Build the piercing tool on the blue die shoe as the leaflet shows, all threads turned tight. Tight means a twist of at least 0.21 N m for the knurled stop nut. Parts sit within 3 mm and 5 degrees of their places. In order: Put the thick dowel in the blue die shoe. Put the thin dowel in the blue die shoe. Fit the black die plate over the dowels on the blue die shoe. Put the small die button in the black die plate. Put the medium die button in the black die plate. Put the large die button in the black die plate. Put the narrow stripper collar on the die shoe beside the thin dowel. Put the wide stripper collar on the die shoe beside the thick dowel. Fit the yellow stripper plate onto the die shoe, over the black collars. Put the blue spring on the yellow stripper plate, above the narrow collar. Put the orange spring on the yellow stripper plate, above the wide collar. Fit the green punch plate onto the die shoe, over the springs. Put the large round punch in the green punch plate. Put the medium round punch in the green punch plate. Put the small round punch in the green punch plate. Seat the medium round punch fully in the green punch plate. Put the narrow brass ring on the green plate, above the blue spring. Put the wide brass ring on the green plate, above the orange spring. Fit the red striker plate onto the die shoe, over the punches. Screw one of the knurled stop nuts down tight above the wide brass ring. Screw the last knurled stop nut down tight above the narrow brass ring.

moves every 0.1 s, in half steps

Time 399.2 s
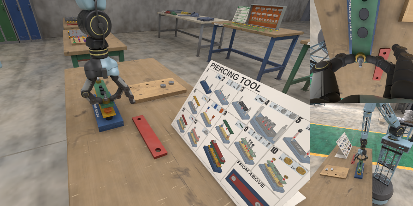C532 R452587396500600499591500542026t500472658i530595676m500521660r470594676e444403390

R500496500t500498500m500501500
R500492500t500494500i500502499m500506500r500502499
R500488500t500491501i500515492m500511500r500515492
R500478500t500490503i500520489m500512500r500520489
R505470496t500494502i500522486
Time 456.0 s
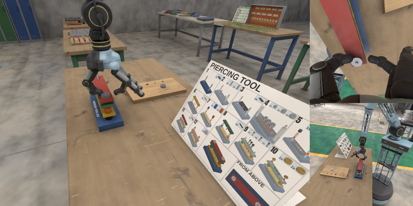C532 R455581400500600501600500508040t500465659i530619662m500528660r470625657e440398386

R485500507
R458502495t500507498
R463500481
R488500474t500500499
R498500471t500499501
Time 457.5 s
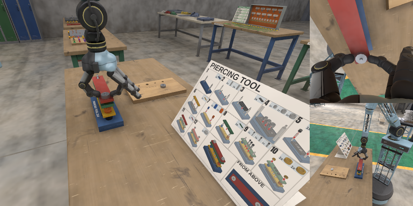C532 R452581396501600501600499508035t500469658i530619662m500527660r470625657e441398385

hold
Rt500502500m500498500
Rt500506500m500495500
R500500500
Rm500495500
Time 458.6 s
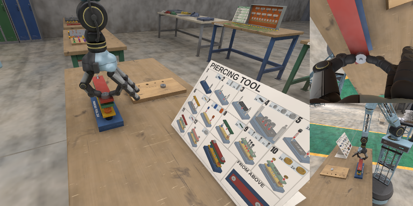C532 R452582396501600501600499508025t500474657i530616664m500522659r470618663e442398385

Rt500513494i500493505m500480490r500492506
Ri500495503m500479490r500492505
Rt500513494i500499501r500492505
R500500500500502500500r500492505
R500500500500510500500i500503498r500492505
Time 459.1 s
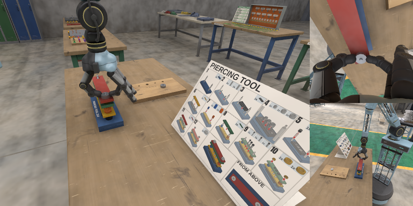C532 R452582396501600501600499507024t500474657i530605672m500522659r470606671e442398385

R500500500500520500500r500492504
R500500500500534500500t500512495m500482491r500495502
R500500500500544500500t500508497i500501499m500487495r500496502
R500500500500548500500t500506498m500490496r500495502
R500500500500548500500t500508497m500488495
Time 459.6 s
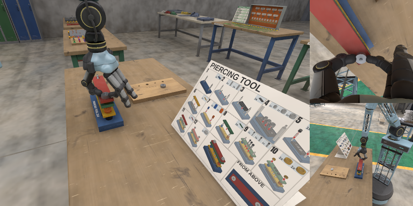C532 R452582396501600501597499474025t500474657i530603673m500522660r470597675e441398386

R500500500500548500500t500509496i500504497m500485493r500497501
R499500498500550500500t500511495m500483491
R499500498500550500500t500507497m500488495r500499500
R500500500500548500500t500505498m500491496
R498500501500548500500
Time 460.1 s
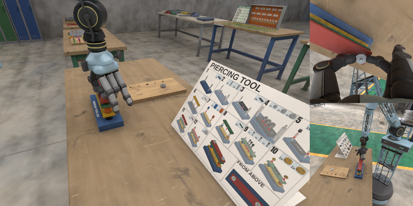C532 R452582396501600500574500433024t500474657i530601675m500522660r470593677e439398387

R498500501500548500500r500501500
R499500498499548498500t500506498i500507496m500489495
R497500500499548498500t500507497m500487494
R498500501500550500500t500505498i500506496m500490496
R500500500500550500500t500506498m500489495
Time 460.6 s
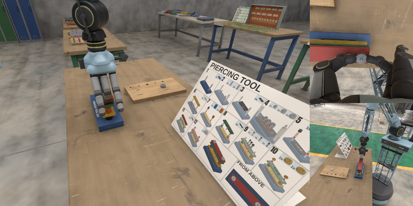C532 R452582396501600499537499407024t500475657i530605672m500522660r470594677e435398390

R498500501500548500500t500507497m500487494
R498500501500548500500t500509496m500485492
R497500500500550500500t500510496m500482491e470506526
R498500501500548500500t500511495m500480490
R498500501500536500500t500512494m500478488
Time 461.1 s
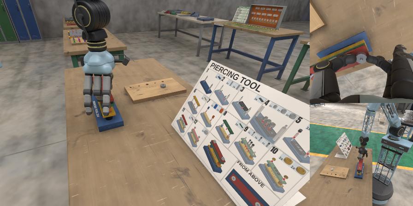C532 R452582396500600499492499400024t500475657i530603674m500523660r470594677e429399396

R498500501500524500500
R500500500500500500500
hold
hold
hold
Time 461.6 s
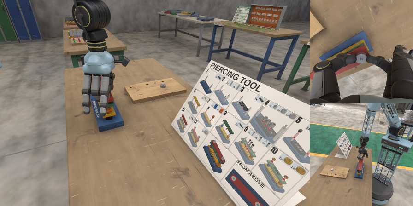C532 R452582396500600499487499401024t500475657i530603674m500522660r470594677e428399396

hold
R500500500500504500500
R500500500500522500500
R500500500500538500500
R498500501500530500500
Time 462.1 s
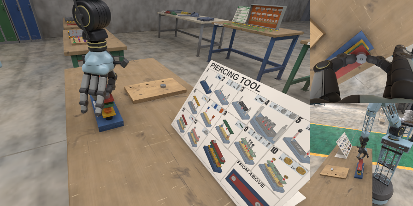C532 R452582396500600499470499405024t500475657i530603674m500523660r470594677e426400398

hold
hold
R500500500500498500500t500509496i500504498m500483491
Rt500503499i500502499m500494498
Rt500499500i500499500m500500501
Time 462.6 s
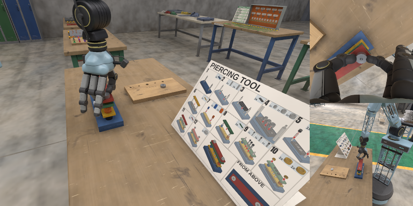C532 R452582396500600499470499405025t500475657i530605672m500523660r470594677e426400398

R500498500500506500500i500498501m500501500
Rt500499500
R497496500t500499500m500500499
R499492498t500497500i500503498m500502499r500504498
R500486500t500492501i500509494m500507499r500513494
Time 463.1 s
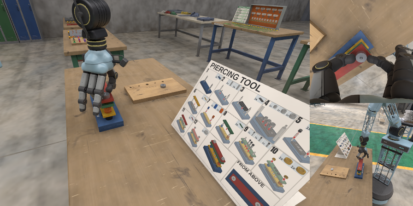C532 R452580396500600499468499405030t500472658i530604673m500526660r470596676e424399398

R501478502t500493500i500514490r500519489
R505470506500498500500t500495500i500514490m500505500r500521486
R516466521500486500500i500513490r500517488
R529468538500472500500i500509493r500512491
R543480553499458498500i500506495r500507494
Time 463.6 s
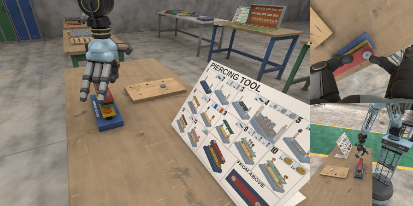C532 R456572402500600500482500402042t500466657i530622659m500531660r470623659e414396399

R552490564499448498500i500503497
R554500567498442501500r500504497
R553506565500440500500t500501500i500501499r500503497
R550508562500440500500i500504497r500505496
R547510557500440500500r500502498
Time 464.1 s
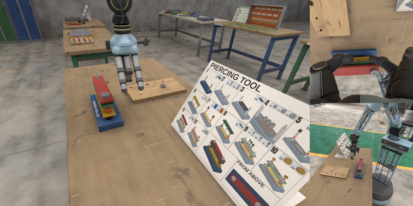C532 R471573419500600498538498407042t500467658i530623658m500531660r470624658e416402405

R544512557502440499500i500502498
R544512554502440499500
R543512553502440499500
R542514551502440499500
R540516552500440500500
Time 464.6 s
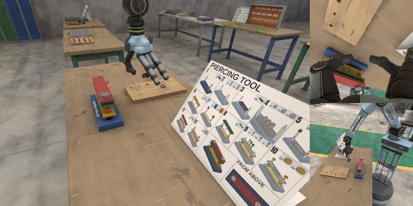C532 R483577434501600499583498444041t500467658i530625657m500531660r470625657e425409407

R540516552500440500500
R542516551502440499500
R543516553502440499500
R543518553502440499500
R544522554502440499500
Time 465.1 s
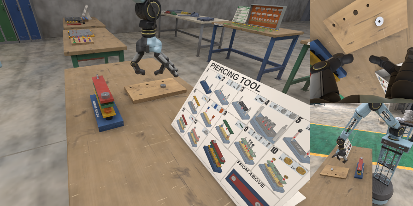C532 R494582449502600499600498499041t500467658i530625657m500531660r470625657e436418409

R544524554502442499500
R546526556502442499500
R548532559502440499500
R548538559502442499500
R544544554502448499500
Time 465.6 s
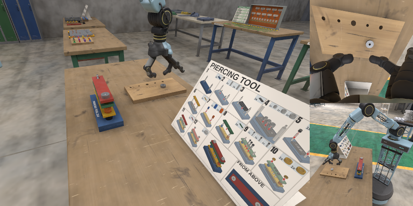C532 R507590465502600501585498553041t500467658i530625657m500531660r470625657e449433411

R537546545502458499500
R523546530502474499500
R512542516502486499500
R505530506
R501520502
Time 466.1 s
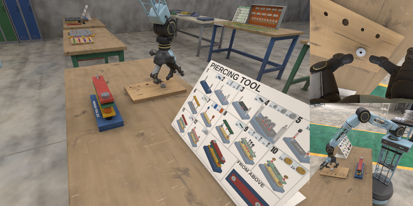C532 R512601471502600501573498568041t500467658i530625657m500531660r470625657e456447413

hold
R499502498
hold
hold
hold
R498510501
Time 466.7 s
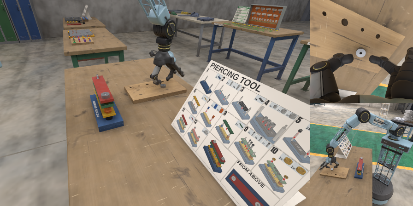C532 R512602471502600502574497568041t500467658i530625657m500531660r470625657e456448413

R497522502501500502500
R496526501
R500522500
R500516500
R500514500
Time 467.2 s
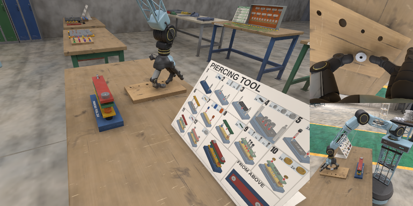C532 R512607471501600502574498568041t500467658i530625657m500531660r470625657e457452413

R500512500
R499508498
R497504500
R500504500
R500504500
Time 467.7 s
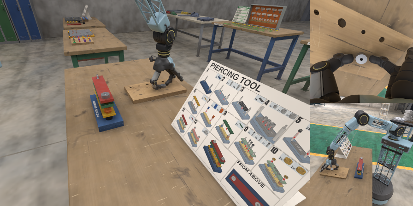C532 R512609471501600502574498568041t500467657i530625657m500531660r470625657e458454414

Rt500499501
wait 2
Rt500503501m500497500
Rt500505501m500495500
hold
Rm500496501
Rt500503501m500496501
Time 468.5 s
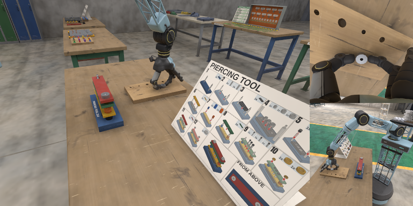C532 R511609471501600502574498568033t500471657i530625657m500527660r470625657e458454414

Rm500495500
Rt500503501m500500499
Rt500500501
Rt500500499i500499501m500497499r500499501
Rt500502499i500493506m500493498r500493506
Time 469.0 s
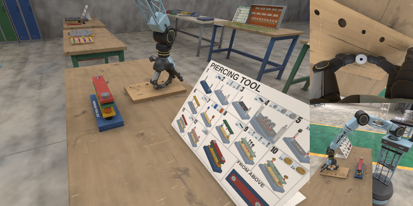C532 R511609471501600502574498568030t500472658i530624657m500525660r470625657e458454414

R500498500
R500486500i500493506m500494498r500492506
R494468499502494499500t500503499i500492506r500492506
R485454494502488499500t500504499i500492506r500492506
R470446488500476500500i500492506m500495499r500492505
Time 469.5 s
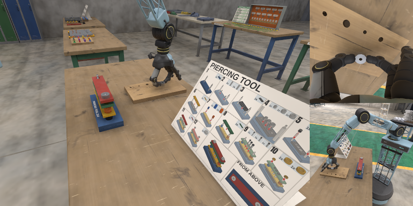C532 R510603470502600503571497571027t500472658i530613666m500522659r470613666e457447412

R453442481498464501500i500492505r500492505
R438442475498452501500i500493505m500494498r500492505
R427444471500444500500t500504499i500495503r500492505
R423450469498438501500i500496502r500492505
R424454470497438500500i500501499r500493504
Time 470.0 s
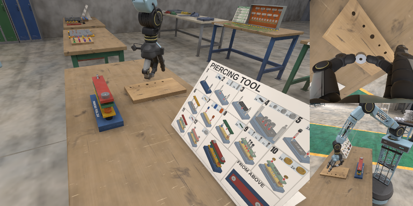C532 R493588463501600504531496595026t500473658i530603674m500522660r470602673e453427404

R428460472497438500500
R428464472498438501500
R430466471498438501500
R430468471498438501500
R428470472498438501500
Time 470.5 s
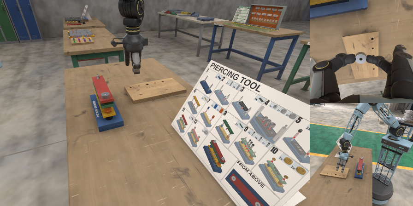C532 R473578455500600503472497596026t500473658i530603674m500522660r470597676e448412396

R428470472498438501500
R427470471498438501500
R421472470498438501500
R416474469498438501500
R413476466498438501500
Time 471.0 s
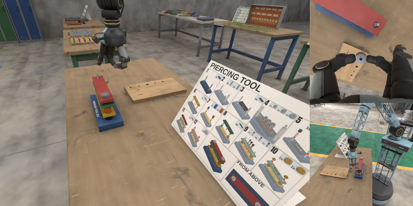C532 R452571447498600502422497563026t500473658i530603674m500522660r470597676e444401388

R416484466498444501500
R421496470498454501500
R436510476498466501500
R458524485498480501500
R478530491498490501500
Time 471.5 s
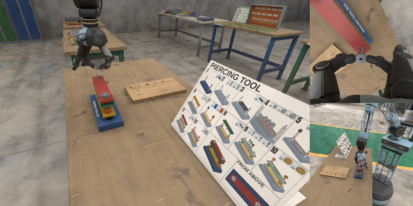C532 R433571440498600501404497528026t500473658i530603674m500522660r470597676e438398388

R492526496
R499514498
R500504500
hold
hold
hold
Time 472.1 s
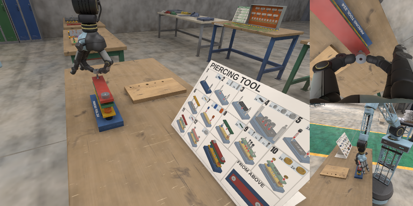C532 R432575439497600501404497527026t500473658i530603674m500522660r470597676e438400391

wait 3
R499502498
R499506498
R499508498
R500508500500500497500
R500508500
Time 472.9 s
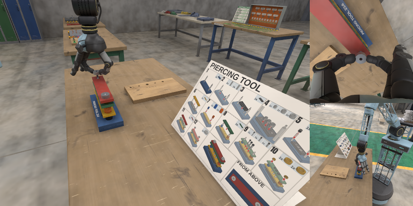C532 R432577439498600501404498527026t500473658i530603674m500522660r470597676e437401393

R498506501500500500500
R500508500
R502510499
R500510500
R500508500
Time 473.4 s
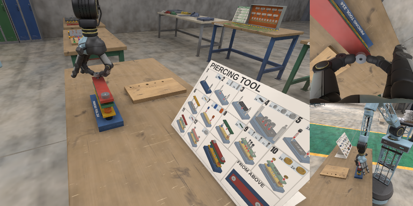C532 R432579439498600500404498527026t500473658i530603674m500522660r470597676e437403395

R500508500
R500506500
R500504500
hold
hold
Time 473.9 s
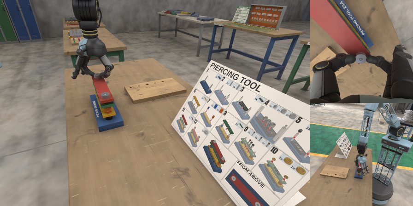C532 R432580439498600501404498527026t500473658i530603674m500522660r470597676e437404396

R500500500500520500500
R500500500500542500500
R500500500500564500500
R500500500500582500500
R500498500500590500500
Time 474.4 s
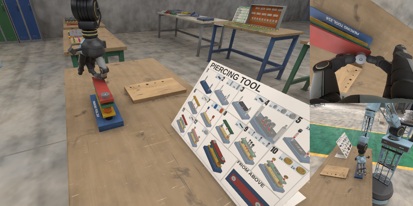C532 R432581439498600502432498573026t500473658i530603674m500522660r470597676e431403398

R500498500500588500500
R500498500500570500500
R500498500500550500500
R500498500500526500500
hold
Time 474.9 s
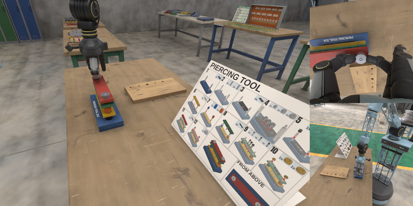C532 R432580439499600502475498597026t500473658i530603674m500522660r470597676e424402401

hold
R493502498500500500500t500502499i500504497m500495498
R485506494t500501500i500502499m500498500
R483506485t500499500i500501500m500501500
R489504476
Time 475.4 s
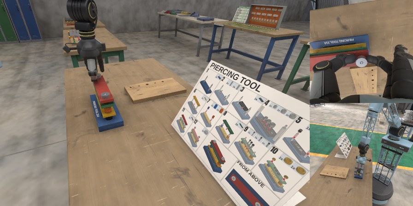C532 R430581438499600502475498597027t500473658i530603674m500524661r470597676e423402402

R508500484t500498500m500501499
R523500497t500498500i500499500
R531500501t500496500i500504498m500500499r500505497
R530500497i500503499m500499498
R527500489i500501500
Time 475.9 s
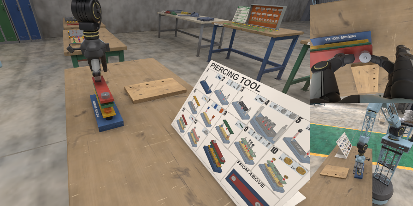C532 R435581437499600502475498597040t500470658i530606672m500533662r470601673e426402401

R519500493i500501499m500496497r500502499
R505500519i500501499m500494497
R490500543m500493497
R477500533i500504497m500497499r500504498
R471500505i500511492m500500501r500513492
